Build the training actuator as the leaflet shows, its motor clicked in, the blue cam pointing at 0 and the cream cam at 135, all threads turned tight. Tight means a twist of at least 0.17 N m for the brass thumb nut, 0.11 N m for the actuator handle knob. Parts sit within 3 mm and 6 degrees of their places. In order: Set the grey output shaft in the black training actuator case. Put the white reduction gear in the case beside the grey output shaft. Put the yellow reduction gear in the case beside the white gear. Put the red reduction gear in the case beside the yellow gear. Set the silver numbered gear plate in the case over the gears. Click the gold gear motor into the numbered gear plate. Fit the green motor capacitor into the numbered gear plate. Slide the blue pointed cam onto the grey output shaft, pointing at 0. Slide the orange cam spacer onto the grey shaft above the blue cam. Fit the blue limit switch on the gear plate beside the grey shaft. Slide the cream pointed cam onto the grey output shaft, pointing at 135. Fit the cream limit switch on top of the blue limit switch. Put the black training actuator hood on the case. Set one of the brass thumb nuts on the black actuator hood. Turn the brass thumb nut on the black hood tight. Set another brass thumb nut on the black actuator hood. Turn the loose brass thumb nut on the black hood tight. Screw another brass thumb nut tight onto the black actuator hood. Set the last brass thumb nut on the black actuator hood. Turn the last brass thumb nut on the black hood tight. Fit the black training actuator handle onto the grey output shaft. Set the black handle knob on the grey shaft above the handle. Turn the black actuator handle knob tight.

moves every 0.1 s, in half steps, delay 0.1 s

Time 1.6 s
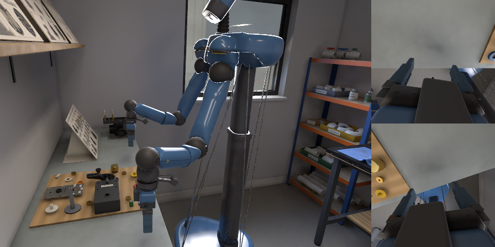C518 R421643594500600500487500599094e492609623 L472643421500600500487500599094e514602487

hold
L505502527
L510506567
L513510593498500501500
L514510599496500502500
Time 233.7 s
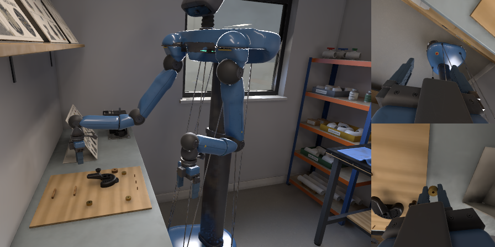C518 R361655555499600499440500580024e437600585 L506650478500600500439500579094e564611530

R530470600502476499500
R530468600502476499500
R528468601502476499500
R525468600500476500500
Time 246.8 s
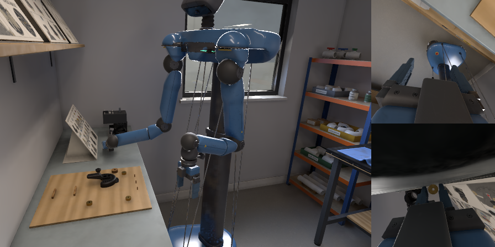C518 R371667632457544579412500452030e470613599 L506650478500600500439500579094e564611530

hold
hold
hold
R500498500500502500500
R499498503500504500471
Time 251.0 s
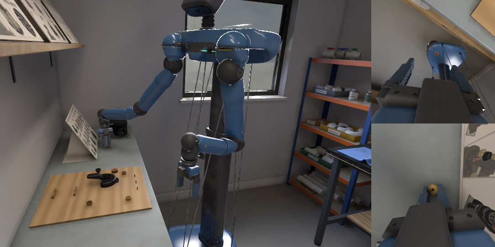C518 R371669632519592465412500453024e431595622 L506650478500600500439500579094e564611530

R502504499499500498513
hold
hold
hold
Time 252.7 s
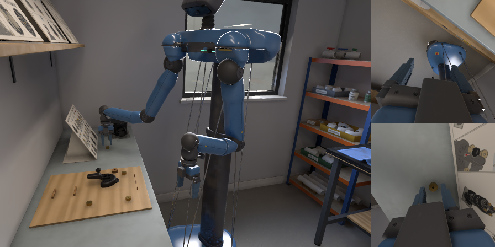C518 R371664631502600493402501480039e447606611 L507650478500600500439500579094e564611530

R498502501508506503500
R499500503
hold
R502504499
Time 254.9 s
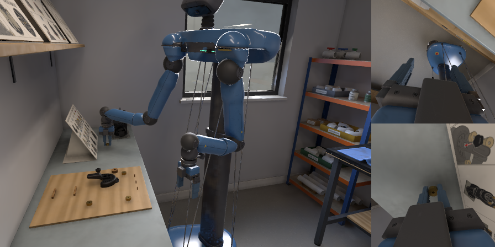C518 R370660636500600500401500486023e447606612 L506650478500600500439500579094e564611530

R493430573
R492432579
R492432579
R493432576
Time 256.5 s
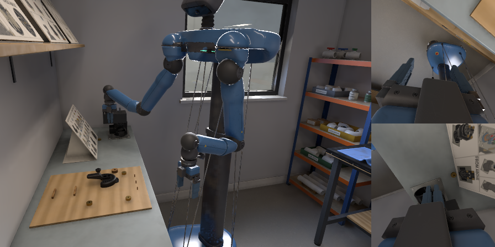C518 R368634666501600500401501486022e435596627 L506650478500600500439500579094e564611530

hold
hold
hold
hold
R495500498494526505495
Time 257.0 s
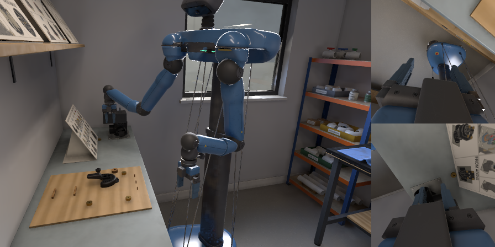C518 R368634666501600500401500486039e435596627 L506650478500600500439500579094e564611530

R490500498490552512500
R489498501490560515500
R489496501490560515500
R488496499489560513500
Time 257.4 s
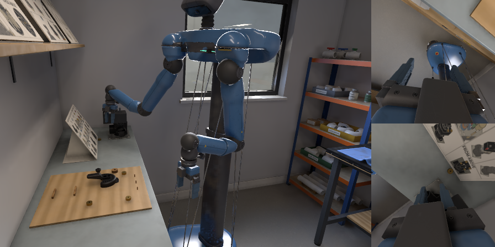C518 R365634665489599494404491528034e437597628 L506650478500600500439500579094e564611530

R488498499489560513500
R488498499487560514500
R487498500484558513500
R488498502481558510500
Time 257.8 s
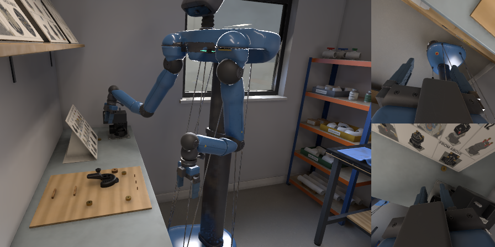C518 R363634665476597492428488568034e441599628 L506650478500600500439500579094e564611530

R487498500478558509500
R487496500478556509500
R488496499476556510500
R488496499476556510500
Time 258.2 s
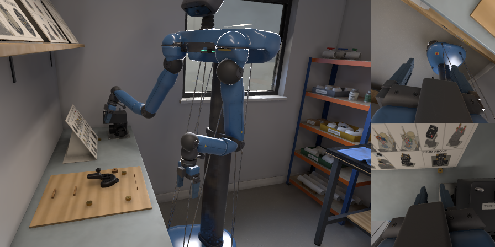C518 R360633665465593488465499594034e443601628 L506650478500600500439500579094e564611530

R489496501475556509500
R488496502473556509500
R488496502472556508500
R489496501470554507500
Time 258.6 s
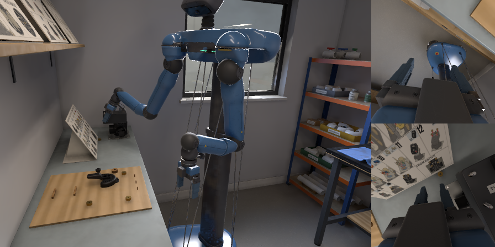C518 R357632666454588488507517598034e446602627 L506650478500600500439500579094e564611530

R491496500465552507500
R489496501465550507500
R489496501465550507500
R489498501465552507500
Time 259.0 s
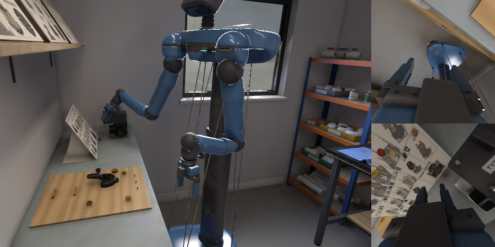C518 R355631666444582486542543580034e449603626 L506650478500600500439500579094e564611530

R489496501465552507500
R489496501465550507500
R490496503465550507500
R490496503463548506500
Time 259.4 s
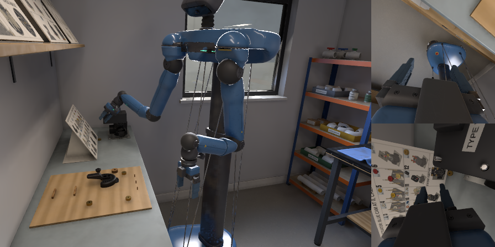C518 R352631666435575489564562545034e452605624 L506650478500600500439500579094e564611530

R489496501459546508500
R489496501457546509500
R492496502458546506500
R492496502458546506500
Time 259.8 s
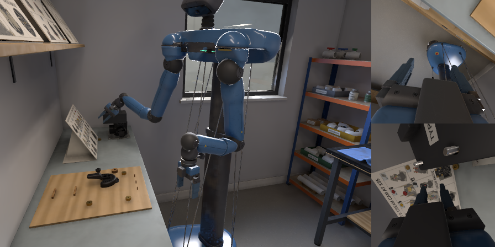C518 R350630667427568491568573498034e454606623 L506650478500600500439500579094e564611530

R490496503459546508500
R490496503457544509500
R492496502457544509500
R492496502457544509500
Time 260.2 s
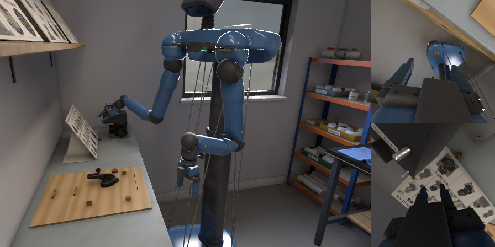C518 R348629667421561496555569453034e456608621 L506650478500600500439500579094e564611530

R490494503455542510500
R490496503454540511500
R493496504454540511500
R493496504454540511500
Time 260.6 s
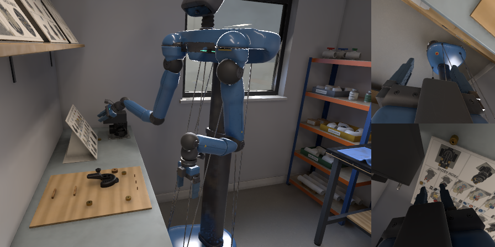C518 R346629668416554502530549418034e458609619 L506650478500600500439500579094e564611530

R493496504454540511500
R493502504455540513500
R493506504455540513500
R495516503456536512500
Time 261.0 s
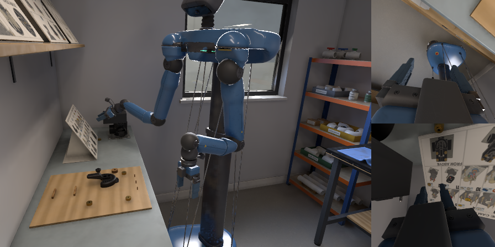C518 R344629669413549510498518402034e460610616 L506650478500600500439500579094e564611530

R495532503464532510500
R496562502480518504500
R498588501494506501500
R500596500
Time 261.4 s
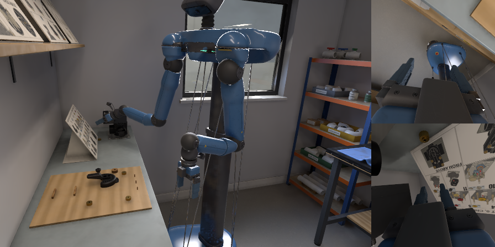C518 R343642669413547515483500401034e460610615 L506650478500600500439500579094e564611530

R500588500500500500500
R500566500
R503544501
R502522499
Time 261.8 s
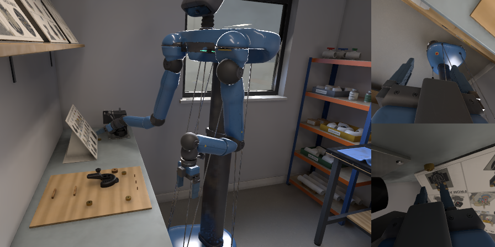C518 R343657669413547515483500401034e458609617 L506650478500600500439500579094e564611530

hold
R500500500
hold
hold
R500506500
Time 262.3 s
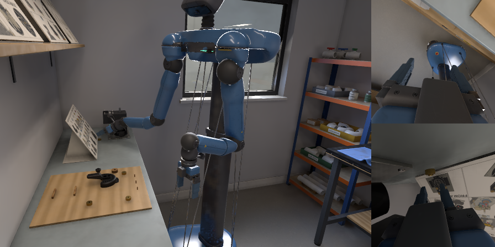C518 R343658669413547515483500401034e458609617 L506650478500600500439500579094e564611530

R500512500
R500510500
hold
hold
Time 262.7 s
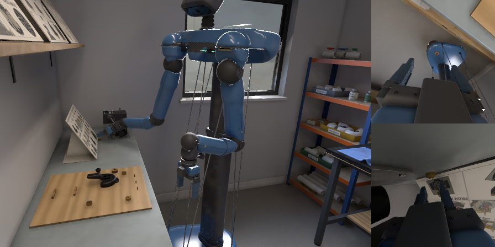C518 R343660669413547515483500401034e458609617 L506650478500600500439500579094e564611530

R500510500
R497522499
R497524499
R500520500
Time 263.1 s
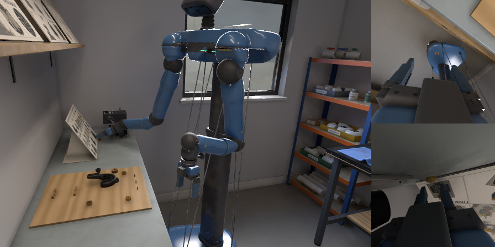C518 R343664669413547515483500401034e456608618 L506650478500600500439500579094e564611530

R501520502
R501518502
R500510500
hold
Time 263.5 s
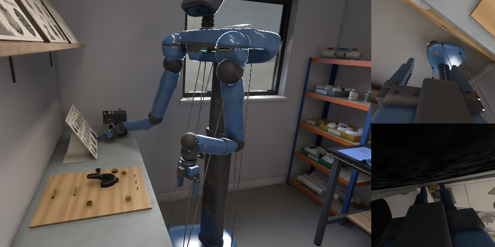C518 R343667669413547515483500401034e455607619 L506650478500600500439500579094e564611530

hold
R500502500500500500466
hold
hold
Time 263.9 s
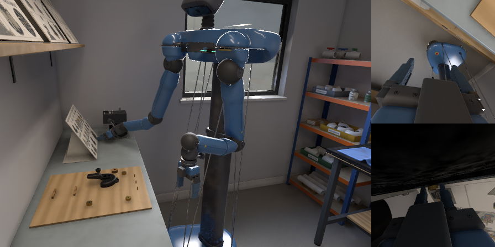C518 R343667669413547515483500401034e455607619 L506650478500600500439500579094e564611530

hold
hold
hold
hold
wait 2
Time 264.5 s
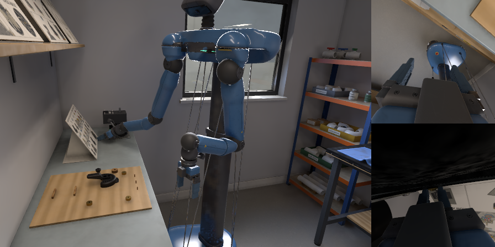C518 R343668669413547515483500401024e455607619 L506650478500600500439500579094e564611530

hold
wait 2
R500486500
R500466500
R500436500
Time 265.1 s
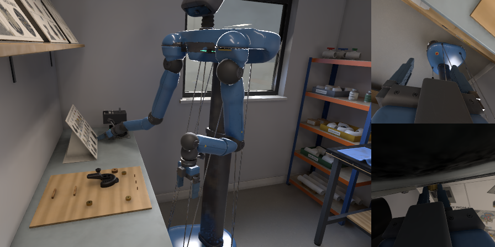C518 R343664669413547515483500401023e456608618 L506650478500600500439500579094e564611530

R502410499
R502396499
R504402498499498498500
R510424493498486488500
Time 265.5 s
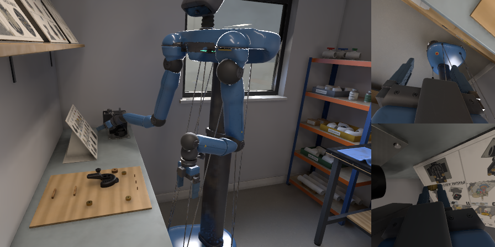C518 R344643669413548514484500401023e460610615 L506650478500600500439500579094e564611530

R521456484498474474500
R533494481497466463500
R541524479496464457500
R542536478497466452500
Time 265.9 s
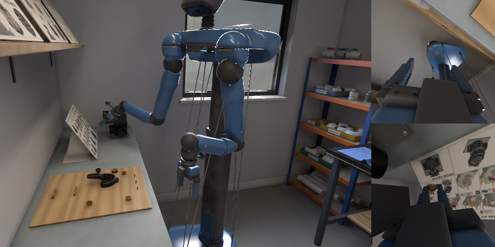C518 R350640665427568495506499400023e457608620 L506650478500600500439500579094e564611530

R545538478499468446500
R546538480500474444500
R547536482504480444500
R547534482508484442500
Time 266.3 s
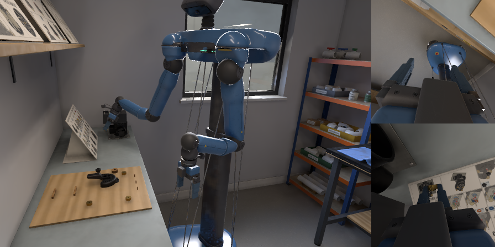C518 R361648661463591485523493403023e448604624 L506650478500600500439500579094e564611530

R548532484510490441500
R549528486512494442500
R548526488515496442500
R546526489518502443500
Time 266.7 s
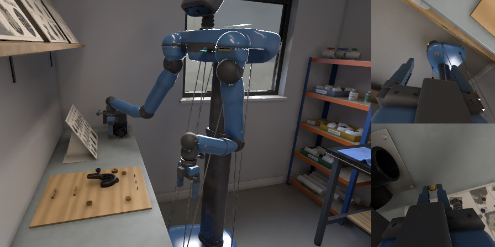C518 R372655658507599492525491404023e438599624 L506650478500600500439500579094e564611530

R545524490521506446500
R541526492524506451500
R535530493522504459500
R520532496512502476500
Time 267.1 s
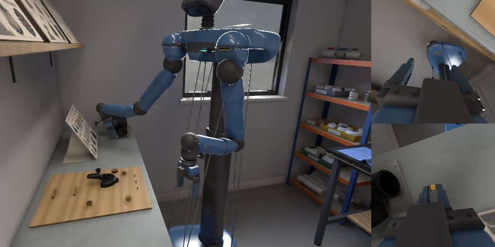C518 R381661656543590507518499402023e428593622 L506650478500600500439500579094e564611530

R506528499
R500516500
R500504500
hold
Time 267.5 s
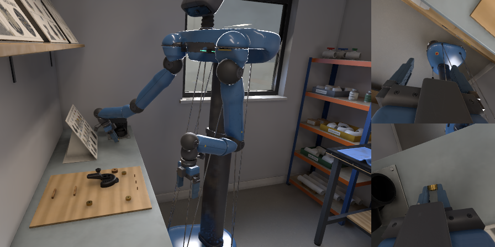C518 R381665656546588508518500402023e426591623 L506650478500600500439500579094e564611530

hold
R500510500
R500520500500502500500
R498518501
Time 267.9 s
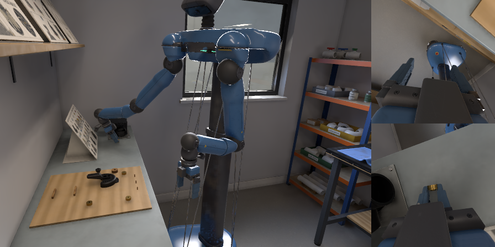C518 R381668656546588508518500402023e425590623 L506650478500600500439500579094e564611530

R498510501
R500504500
hold
hold
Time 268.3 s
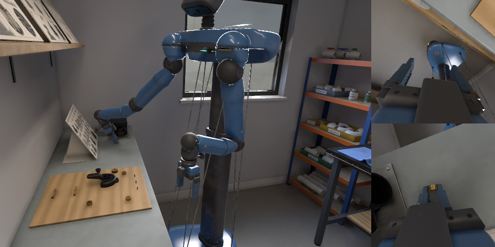C518 R381669656546588508517500402023e424589624 L506650478500600500439500579094e564611530

R500502500500500500510
R500502500500500500506
hold
hold
hold
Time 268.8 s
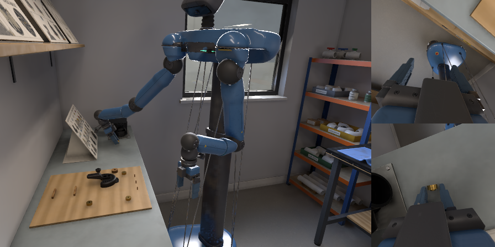C518 R381669656546588508517500402030e424589624 L506650478500600500439500579094e564611530

hold
hold
hold
hold
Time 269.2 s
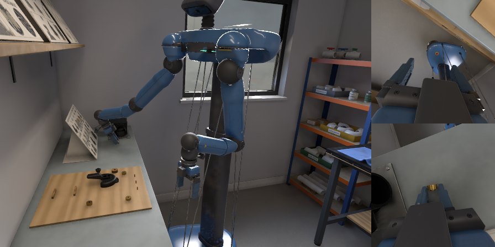C518 R381669656546588508517500402029e424589624 L506650478500600500439500579094e564611530

R500502500497500515500
R500500500495500530500
R504498500494500535500
R503496501494500535500
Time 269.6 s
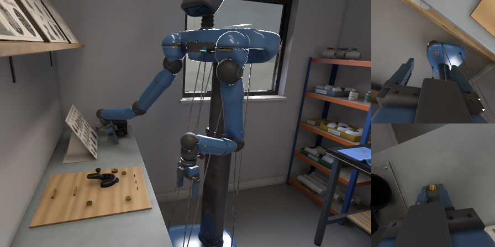C518 R381669656533594506517500402029e436599621 L506650478500600500439500579094e564611530

R500496500494500535500
R500498500494500535500
R500498500494500535500
R500498500494500535500
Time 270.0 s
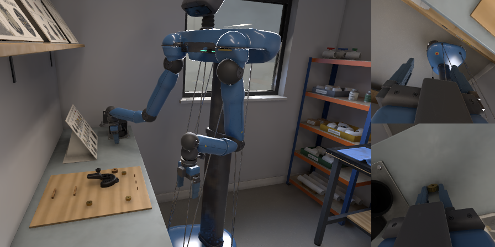C518 R381668656506600501517500402029e450606618 L506650478500600500439500579094e564611530

R502498499494500535500
R503498501495500534500
R503498501495500534500
R502498499494500535500
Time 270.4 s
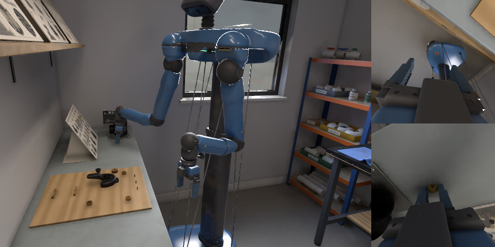C518 R382668656479598497517500402029e462611614 L506650478500600500439500579094e564611530

R500498500494500535500
R500498500494500535500
R500500500494498535500
R503500501494498535500
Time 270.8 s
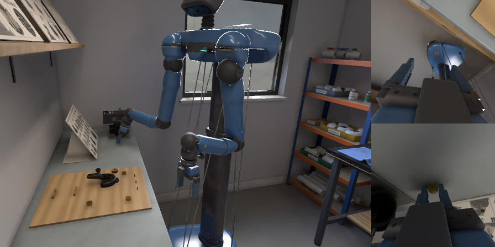C518 R382667656454588492518500402029e471613609 L506650478500600500439500579094e564611530

R503500501494500535500
R502500499493500533500
R502498499494500535500
R503498501494500535500
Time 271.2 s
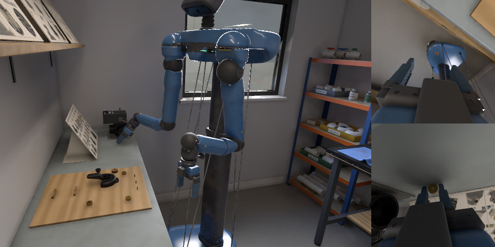C518 R382667656433573487518500402029e477613606 L506650478500600500439500579094e564611530

R503500501494500535500
R502500499494500535500
R500500500494500535500
R501500502494500532500
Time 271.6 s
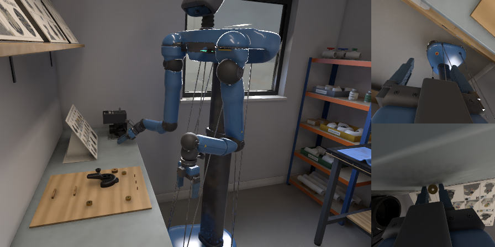C518 R383667656416551484518500402029e479614605 L506650478500600500439500579094e564611530

R501500502497502520500
hold
hold
hold
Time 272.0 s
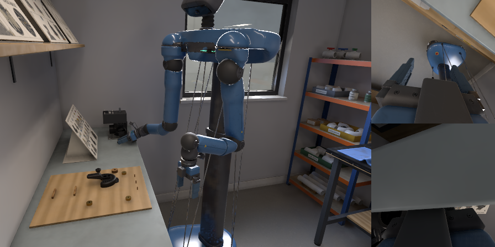C518 R383667656410540484517500402029e479613605 L506650478500600500439500579094e564611530

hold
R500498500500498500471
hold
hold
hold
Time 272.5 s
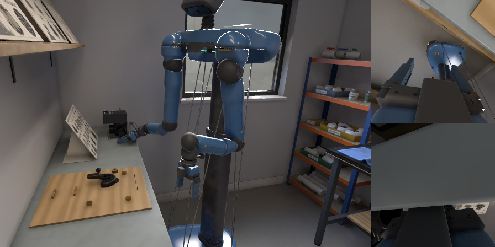C518 R383667656410540483518500402024e478613605 L506650478500600500439500579094e564611530

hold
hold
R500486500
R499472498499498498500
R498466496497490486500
